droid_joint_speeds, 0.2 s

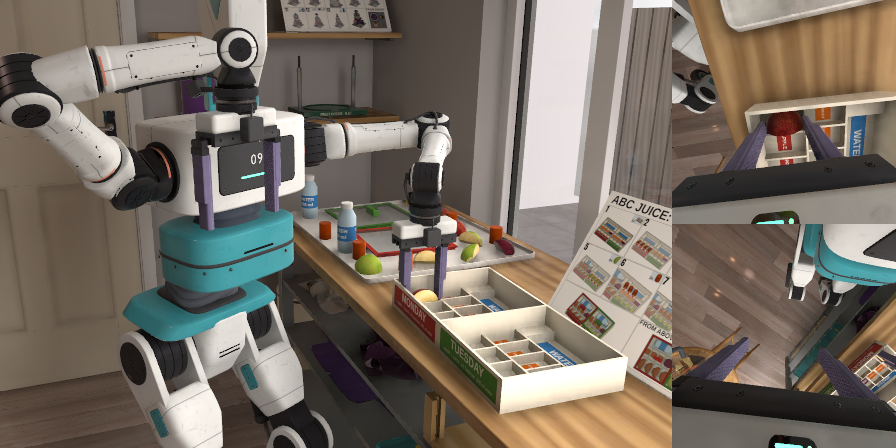R joints 146 48 -108 116 -46 98 -115, 316 -197 1098, 0 0 -100, 0 100 0, 128. L joints 97 58 -104 120 -91 81 -147, 387 240 834, 0 0 -100, 48 88 0, 67. Torso joints 297. Base. Camera 1111 -876 1394, -63 72 -29, 75 66 0

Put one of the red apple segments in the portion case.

[0.00, 0.00, 0.00, 0.00, 0.00, 0.00, 0.00, 0.00, -0.01, 0.00, 0.00, 0.00, -0.01, -0.01, 0.00, 0.36, 0.000, 0.000, 0.000, 0.00]
